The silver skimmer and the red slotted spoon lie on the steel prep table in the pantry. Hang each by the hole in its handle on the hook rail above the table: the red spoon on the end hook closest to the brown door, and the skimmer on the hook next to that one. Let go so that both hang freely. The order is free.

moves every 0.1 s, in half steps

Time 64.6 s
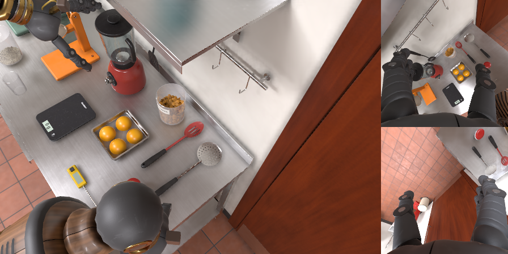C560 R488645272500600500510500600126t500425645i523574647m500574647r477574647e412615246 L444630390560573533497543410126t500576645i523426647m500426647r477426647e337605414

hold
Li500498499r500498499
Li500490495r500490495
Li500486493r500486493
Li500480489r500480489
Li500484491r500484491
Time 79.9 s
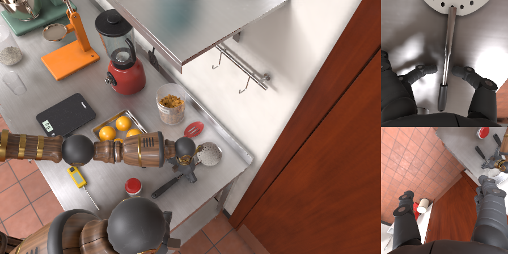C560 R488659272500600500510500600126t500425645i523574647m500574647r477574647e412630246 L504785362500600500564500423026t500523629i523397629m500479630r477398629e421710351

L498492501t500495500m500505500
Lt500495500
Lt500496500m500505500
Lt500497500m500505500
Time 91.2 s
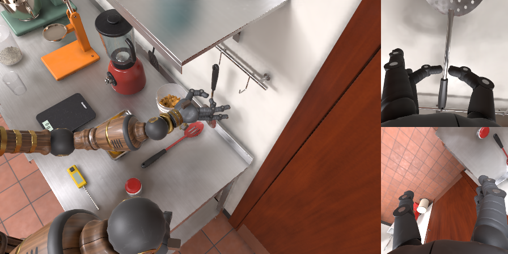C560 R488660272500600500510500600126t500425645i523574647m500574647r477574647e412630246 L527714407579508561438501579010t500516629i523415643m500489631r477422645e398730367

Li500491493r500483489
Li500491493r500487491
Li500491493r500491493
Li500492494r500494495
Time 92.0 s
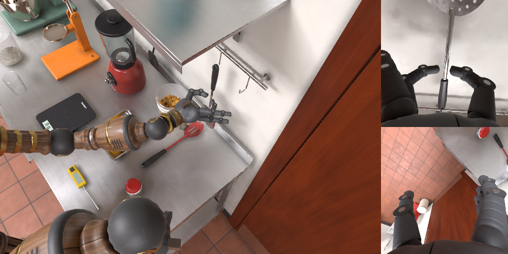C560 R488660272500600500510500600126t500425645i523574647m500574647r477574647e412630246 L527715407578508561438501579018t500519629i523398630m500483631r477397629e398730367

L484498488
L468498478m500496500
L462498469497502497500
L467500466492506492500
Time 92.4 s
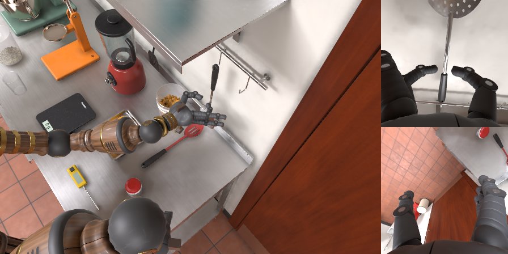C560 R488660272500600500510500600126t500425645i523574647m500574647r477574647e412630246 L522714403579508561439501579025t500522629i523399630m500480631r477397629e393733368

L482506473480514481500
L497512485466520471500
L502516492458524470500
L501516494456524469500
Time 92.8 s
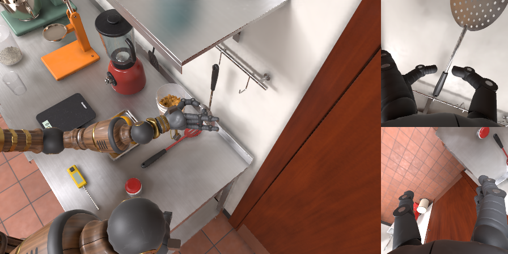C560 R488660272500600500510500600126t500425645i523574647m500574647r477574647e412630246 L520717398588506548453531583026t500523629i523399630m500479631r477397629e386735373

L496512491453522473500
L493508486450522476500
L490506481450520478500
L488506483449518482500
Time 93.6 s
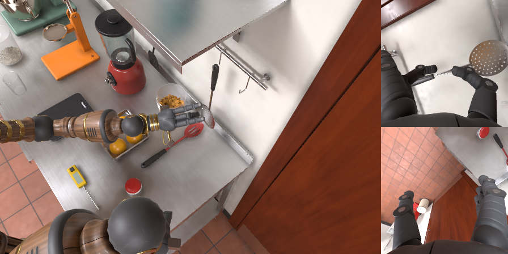C560 R488660272500600500510500600126t500425645i523574647m500574647r477574647e412630246 L516720391598502521489590542026t500523629i523399630m500479631r477397629e374734384

L485502486442510493500
L487502487442508495500
L487502487442508495500
L486504489443506497500
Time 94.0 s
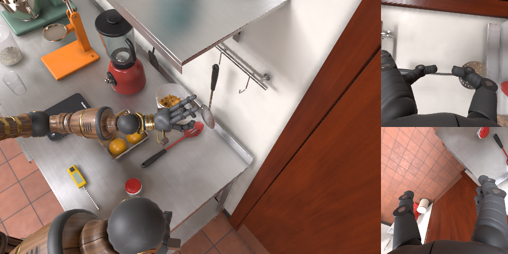C560 R488660272500600500510500600126t500425645i523574647m500574647r477574647e412630246 L513721388599503512497600499026t500523629i523399630m500479631r477397629e371733388

L488504489442504501500
L489506487442504503500
L489508487441502505500
L488508489443500507500
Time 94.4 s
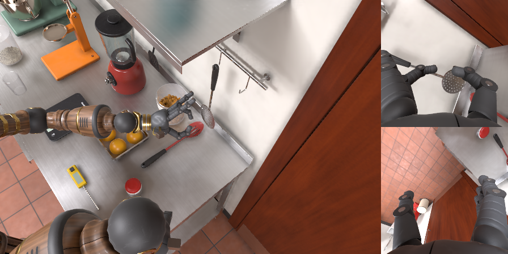C560 R488660272500600500510500600126t500425645i523574647m500574647r477574647e412630246 L510723385599509506495587451026t500523629i523399630m500479631r477397629e368731391

L490510490442496509500
L490512490442494511500
L491516488444494512500
L491518488445494514500
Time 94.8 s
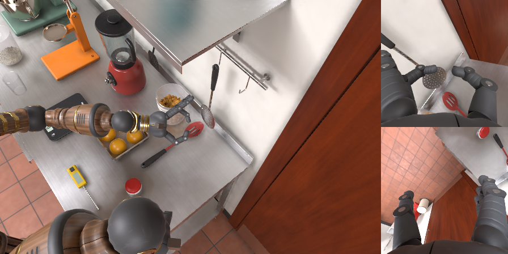C560 R488660272500600500510500600126t500425645i523574647m500574647r477574647e412630246 L509725382598518504492561421026t500523629i523399630m500479631r477397629e368731392

L490522490445492518500
L490524490446488520500
L490526490448486523500
L490530490449486523500
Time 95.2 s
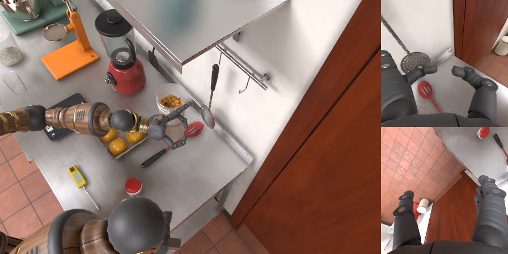C560 R488660272500600500510500600126t500425645i523574647m500574647r477574647e412630246 L506732380594534500494517402026t500523629i523399630m500479631r477397629e369730392

L490532491452484528500
L489536493454482530500
L487540495457480533500
L486544499460478538500
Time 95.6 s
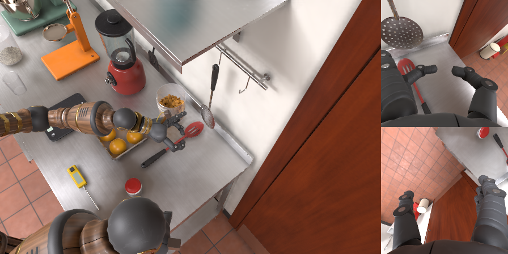C560 R488660272500600500510500600126t500425645i523574647m500574647r477574647e412630246 L504739378586551497506485401026t500523629i523399630m500479631r477397629e372730391

L485548503466476541500
L486550507469476544500
L486554515475476546500
L486558524480476549500
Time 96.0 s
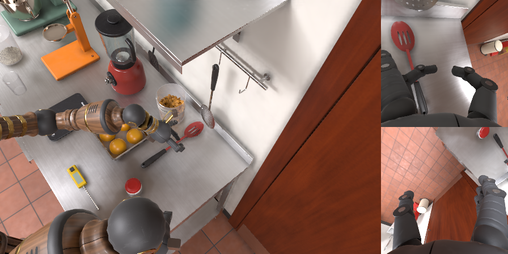C560 R488660272500600500510500600126t500425645i523574647m500574647r477574647e412630246 L500753380563577495535466413026t500523629i523399630m500479631r477397629e380729387

L485562529486476552500
L484564535494478554500
L481564537500486553500
L480562534503492550500
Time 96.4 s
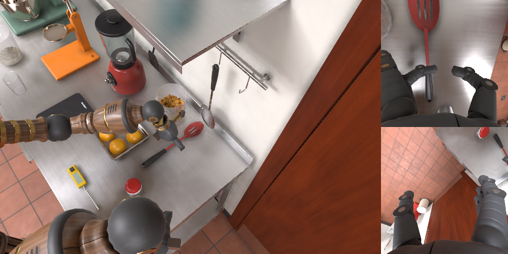C560 R488660272500600500510500600126t500425645i523574647m500574647r477574647e412630246 L496768387528596496559479422026t500523629i523399630m500479631r477397629e395725379

L477552528505496542500
L477540519505500532500
L482528514505500522500
L488516509505500513500
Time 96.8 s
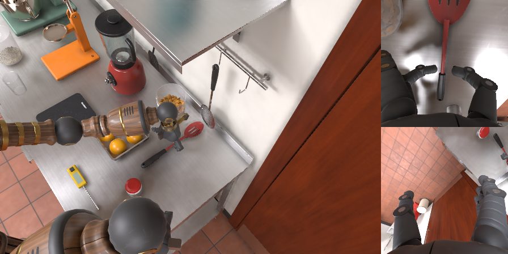C560 R488660272500600500510500600126t500425645i523574647m500574647r477574647e412630246 L491777392503600499564497423026t500523629i523399630m500479631r477397629e405720373

L493506504503502507500
L498502501
hold
hold
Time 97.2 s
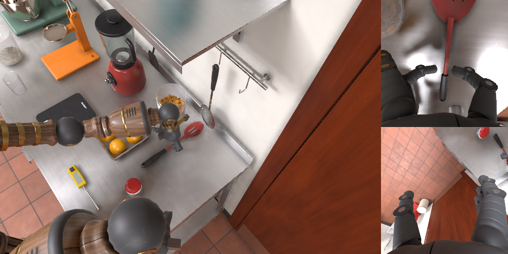C560 R488660272500600500510500600126t500425645i523574647m500574647r477574647e412630246 L490779393500600500563500422026t500523629i523399630m500479631r477397629e407719372

L500510498
L500524498
L500526498
L500520498
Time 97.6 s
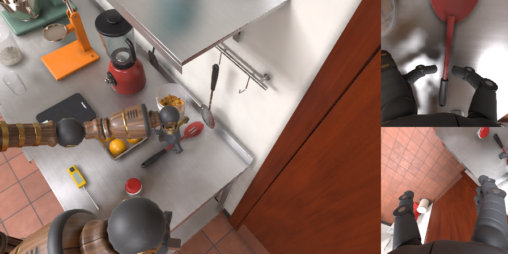C560 R488660272500600500510500600126t500425645i523574647m500574647r477574647e412630246 L490783392500600500563500422026t500523629i523399630m500479631r477397629e407719371

L500510498
hold
hold
Lt500494500m500505500
L498500500
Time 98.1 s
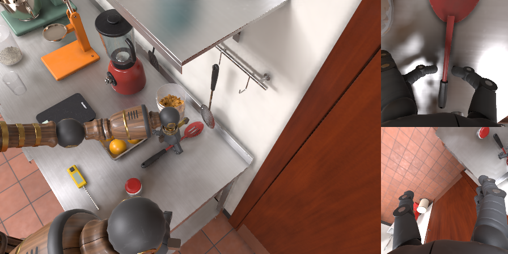C560 R488660272500600500510500600126t500425645i523574647m500574647r477574647e412630246 L490784392500600500563500422023t500521629i523399630m500481631r477397629e407719370

Lm500505500
Lt500496500m500505500
Lm500505500
Lt500498500m500505500
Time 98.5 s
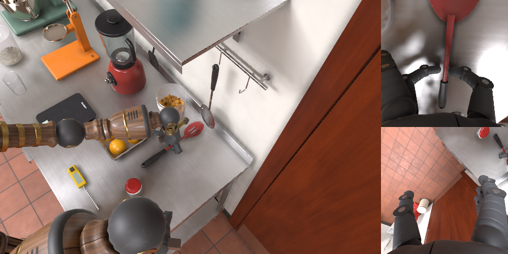C560 R488660272500600500510500600126t500425645i523574647m500574647r477574647e412630246 L490784392500600500563500422013t500517629i523399630m500486631r477397629e407719371

Lt500497500m500505500
Lt500496500m500505500
Lt500496500m500505500
Lt500500499m500502500
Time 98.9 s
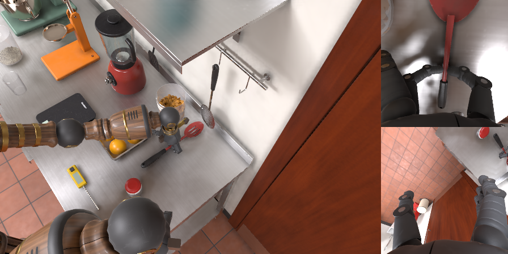C560 R488660272500600500510500600126t500425645i523574647m500574647r477574647e412630246 L490784392500600500563500422006t500514630i523399630m500491631r477397629e407719371

Lt500496497i500500499m500508495r500501501
Lt500490493i500503502m500516488r500504504
Lt500486490i500506505m500522483r500507506
Lt500487491i500506505m500519486r500508506
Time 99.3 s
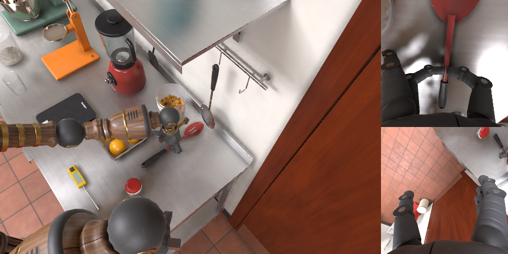C560 R488660272500600500510500600126t500425645i523574647m500574647r477574647e412630246 L490784392500600500563500422002t500513628i523405636m500493629r477402633e407719371

Lt500487493i500505503m500518489r500507505
L500500500t500490495m500515492r500506505
Lt500494497i500502501m500512493r500507504
Lt500496499i500504502m500509495r500505503
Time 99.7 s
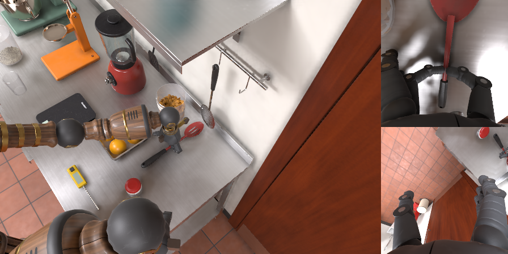C560 R488659272500600500510500600126t500425645i523574647m500574647r477574647e412630246 L490784392500600500563500422001t500512628i523408638m500493630r477409638e407719370

Lt500499500m500505497r500502501
Li500501500m500504498r500499500
Li500497498r500498499
Li500496498r500497498
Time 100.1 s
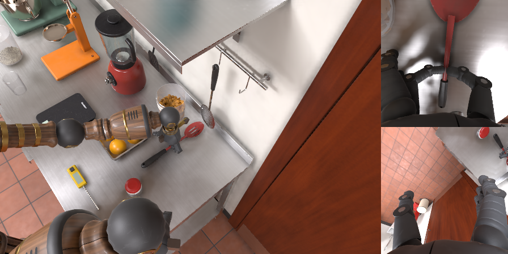C560 R488660272500600500510500600126t500425645i523574647m500574647r477574647e412630246 L490784392500600500563500422002t500512628i523409638m500493630r477407637e407719370

Li500496498r500495496
hold
Li500499499r500494495
L498500500
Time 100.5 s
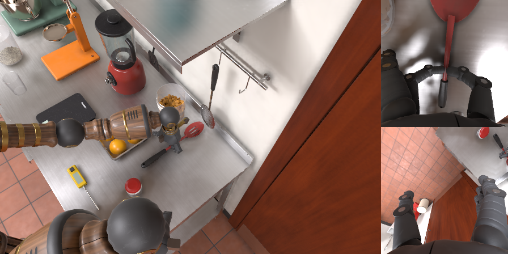C560 R488660272500600500510500600126t500425645i523574647m500574647r477574647e412630246 L490784392500600500563500422002t500512628i523405636m500493630r477405636e407719371

L498496500
L500484500
L500466502t500497499i500501500m500506496r500497497
L500454492504506501500t500496498i500502501m500508495r500497498
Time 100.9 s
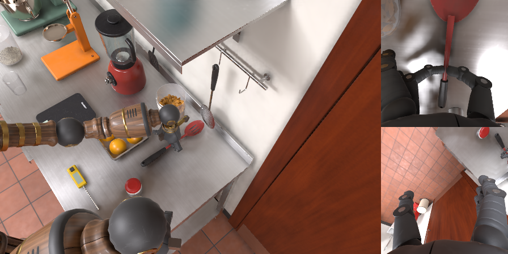C560 R488660272500600500510500600126t500425645i523574647m500574647r477574647e412630246 L490779392500600500563500422002t500512628i523406635m500493631r477406636e407719371

L502454474511516505500t500495498
L506454458519528508500i500502502m500509494r500497498
L510450449526540510500t500494498i500502502m500510494r500499499
L513446445528548511500t500494497i500503502m500511493
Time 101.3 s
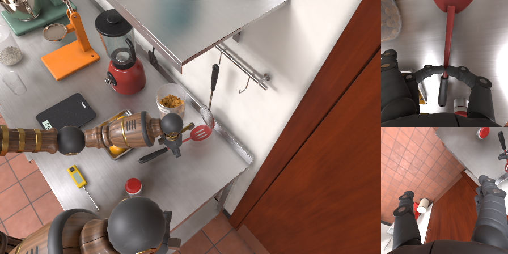C560 R488660272500600500510500600126t500425645i523574647m500574647r477574647e412630246 L492768383496599517541517410002t500512629i523407637m500493631r477404635e409721364

L514440450528550513500i500503502m500512492
L516436457527550515500t500493496m500513491r500502502
L517434461527550517500i500502501r500504503
L517432463525550516500t500492495i500502501m500514490
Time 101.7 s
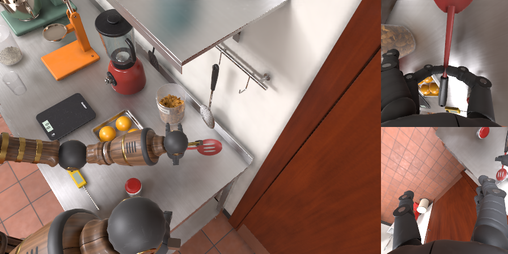C560 R488660272500600500510500600126t500425645i523574647m500574647r477574647e412630246 L495754374496592538502538408002t500512629i523411639m500493631r477407637e414720351

L519432463523550518500i500503502m500515489r500502501
L518432465522550521500t500491495m500516489r500501501
L520430468521550523500i500503502m500516488r500502501
L519430470519548525500t500490494m500517487r500503502
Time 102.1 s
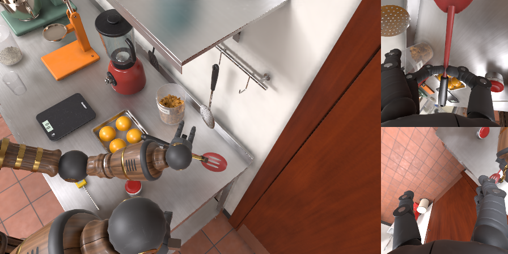C560 R488660272500600500510500600126t500425645i523574647m500574647r477574647e412630246 L500739367500585553462549422001t500512629i523413641m500493631r477409638e418716340

L519430470518548527500i500503501m500518487r500501501
L521430472518548529500i500503501m500518486r500503502
L521430472516548530500
L522430474515548532500t500489493i500502501m500520485r500501500
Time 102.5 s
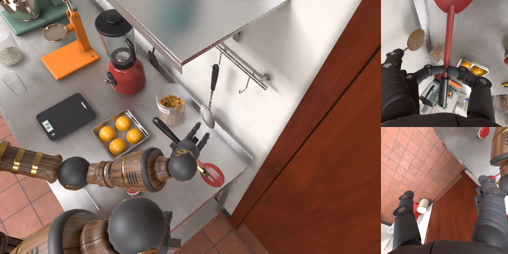C560 R488660272500600500510500600126t500425645i523574647m500574647r477574647e412630246 L505723361503577563427545449001t500512629i523417642m500493631r477412641e423709332

L524432477513548532500t500488492i500502501m500520484r500501500
L526432477511546531500i500502502m500521483r500502501
L525432479511546533500t500487492i500502502r500505503
L527434482509548533500i500503502m500522482r500506503
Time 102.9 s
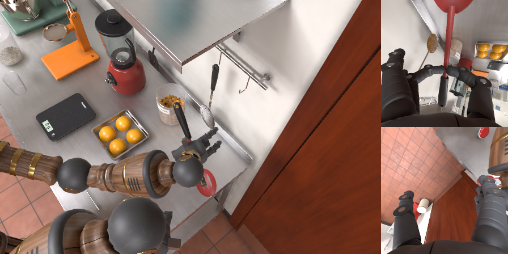C560 R488660272500600500510500600126t500425645i523574647m500574647r477574647e412630246 L511708356508573568405526483001t500512629i523418644m500493631r477415642e427700326

L528436484507548532500
L530436486504548534500
L529438490501548533500t500486491m500523481r500504502
L530440493493548531500
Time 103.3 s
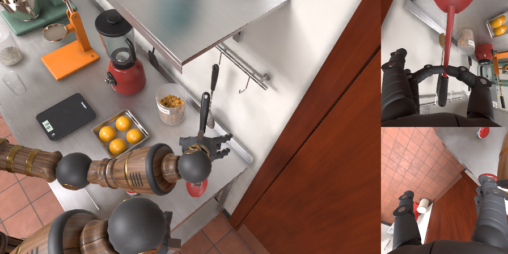C560 R488660272500600500510500600126t500425645i523574647m500574647r477574647e412630246 L518695354514575565402501519001t500512629i523420645m500493631r477420644e431687325

L531444497487548530500i500502500
L527446500480548524500
L522450503471544520500
L516454502466538515500
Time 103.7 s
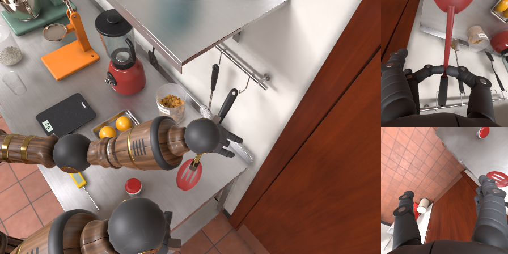C560 R488660272500600500510500600126t500425645i523574647m500574647r477574647e412630246 L524684353519587545415491552001t500512629i523423645m500493631r477422645e434670330

L510460502467528509500
L504472501472520504500
L502480500477512501500
L500488500485506501500
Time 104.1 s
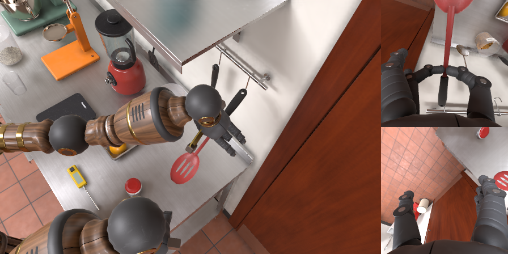C560 R488660272500600500510500600126t500425645i523574647m500574647r477574647e412630246 L525679353521595525423500564001t500512629i523422645m500493631r477422645e435659337

hold
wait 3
L498498500
hold
L500498500499496498500
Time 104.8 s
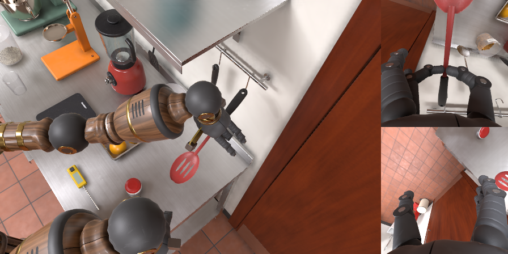C560 R488660272500600500510500600126t500425645i523574647m500574647r477574647e412630246 L525679353521595524423501564001t500512629i523422645m500493631r477422645e435658337

L501500502497492497500
L503500507495490497500
L503498507495490495500
L503500507497492495500
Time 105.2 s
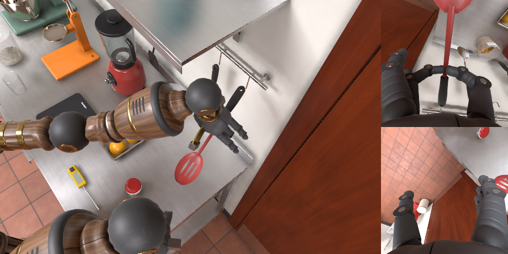C560 R488660272500600500510500600126t500425645i523574647m500574647r477574647e412630246 L526679354522595522419505559001t500512629i523422645m500493631r477422645e435658339

L503502507497492495500
L503504507
L503504507
L501506504
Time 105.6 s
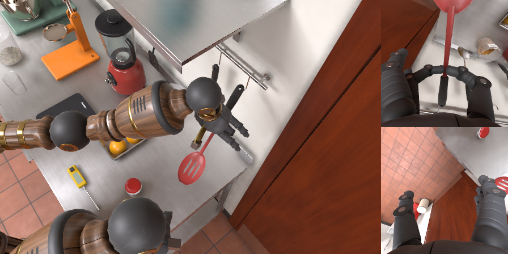C560 R488660272500600500510500600126t500425645i523574647m500574647r477574647e412630246 L527680355523595522418507556001t500512629i523422645m500493631r477422645e435659339

L500506502
L500508502
L501506502
L501510502
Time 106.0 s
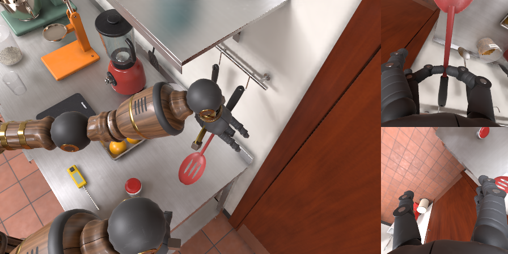C560 R488660272500600500510500600126t500425645i523574647m500574647r477574647e412630246 L527682356523595522418507556001t500512629i523422645m500493631r477422645e435660340

L501512504500500498500
L501514504503500497500
L501516504503500495500
L503518503506500493500
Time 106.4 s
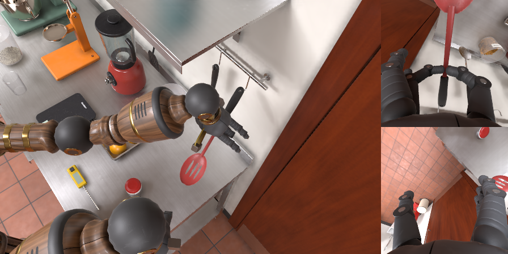C560 R488660272500600500510500600126t500425645i523574647m500574647r477574647e412630246 L528686357526594524418509556001t500512629i523422645m500493631r477422645e435666340

L501516502506500493500
L500508502
L500502502t500487492m500523480r500501500
hold
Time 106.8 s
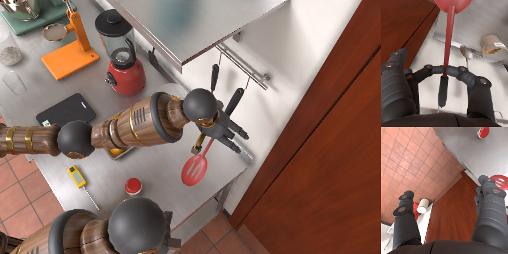C560 R488660272500600500510500600126t500425645i523574647m500574647r477574647e412630246 L528688357528592525418510557001t500512629i523422645m500493631r477422645e434671340

hold
L497506503506504493500
L498516508513508489500
L497524514516510485500
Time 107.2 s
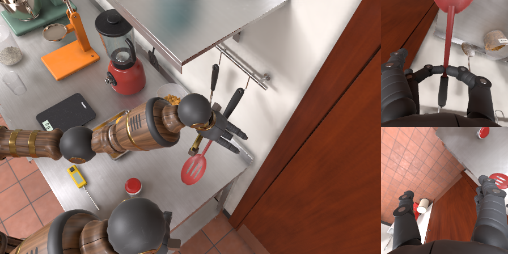C560 R488660272500600500510500600126t500425645i523574647m500574647r477574647e412630246 L528690358535589530421511560001t500512629i523422645m500493631r477423645e434678340

L498526516516510483500
L498528518518510484500
L500526518520512484500
L502524519520510484500
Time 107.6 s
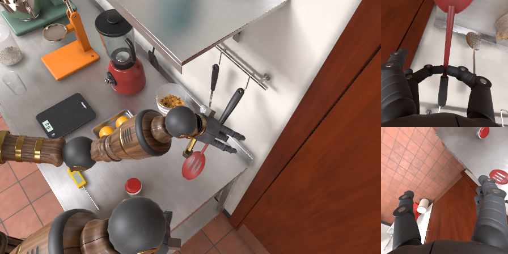C560 R488660272500600500510500600126t500425645i523574647m500574647r477574647e412630246 L529696363548579538428511568001t500512629i523422645m500493631r477423645e429695341

L504524519520510484500
L508524520521508482500
L510524521521506482500
L512522521521504480500
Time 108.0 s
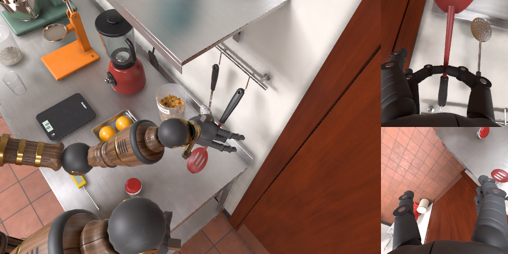C560 R488660272500600500510500600126t500425645i523574647m500574647r477574647e412630246 L531701367560565546433509574001t500512629i523422645m500493631r477423645e424707342

L515522522521504480500
L519520523521504480500
L521518523521502480500
L523516526521502478500
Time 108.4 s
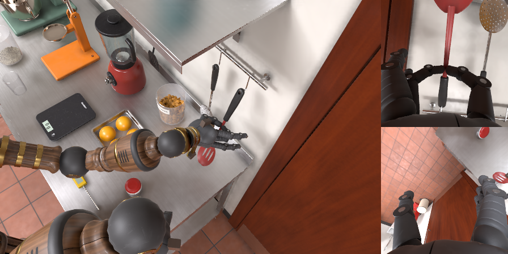C560 R488660272500600500510500600126t500425645i523574647m500574647r477574647e412630246 L536706373570547554436507576001t500512629i523422645m500493631r477423645e418716343

L523514526521502478500
L522512528521502480500
L522510528521502480500
L522510528521502480500
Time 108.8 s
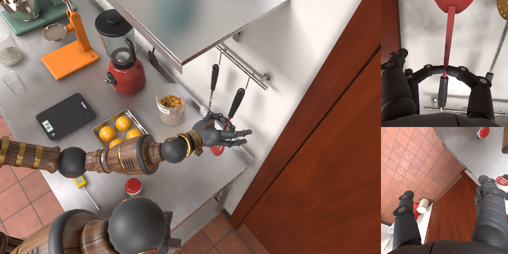C560 R488660272500600500510500600126t500425645i523574647m500574647r477574647e412630246 L541709379576525560438504578001t500512629i523422645m500493631r477423645e415720345

L523508526519502482500
L521508523518502484500
L518508519516502485500t500490494m500519485
L510506509508500492500t500497499m500507496
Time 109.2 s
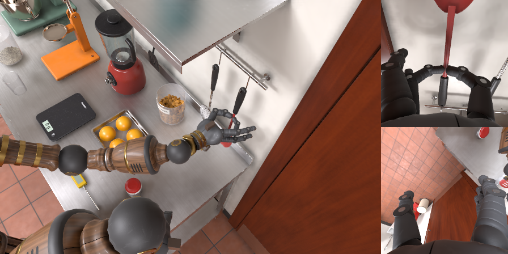C560 R488660272500600500510500600126t500425645i523574647m500574647r477574647e412630246 L546710384579508561439501579001t500512629i523422645m500493631r477423645e415719346

Lt500501500m500499500
Lt500502500m500498500
Lt500504500m500496500
Lt500505500m500495500
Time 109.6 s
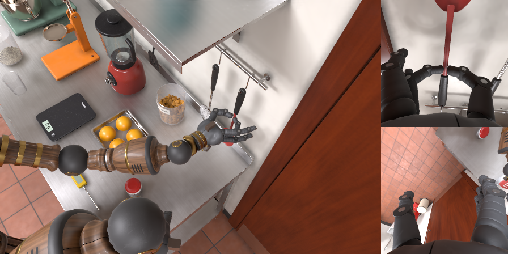C560 R488660272500600500510500600126t500425645i523574647m500574647r477574647e412630246 L546710384579508561439501579006t500514629i523422645m500490631r477423645e415719346

Lt500506500i500489495m500492500r500488494
Lt500504500i500486493r500486492
Li500483490r500486492
Li500487491r500487491
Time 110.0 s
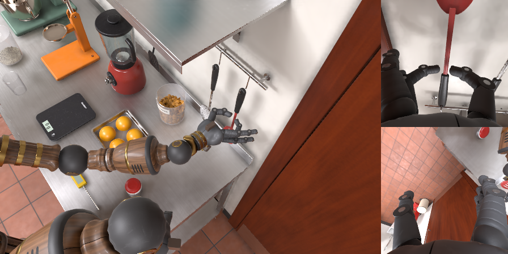C560 R488660272500600500510500600126t500425645i523574647m500574647r477574647e412630246 L546710384579508561439501579017t500518629i523408637m500484631r477409638e415719346

Li500489491r500490493
Li500492494r500492494
Li500495496r500494495
hold
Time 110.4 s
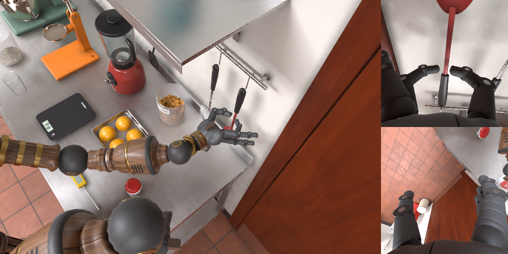C560 R488660272500600500510500600126t500425645i523574647m500574647r477574647e412630246 L546710384579508561439501579018t500519629i523398630m500483631r477400631e415719346

Lr500497498
Li500499499
hold
L496498499t500503500m500496500
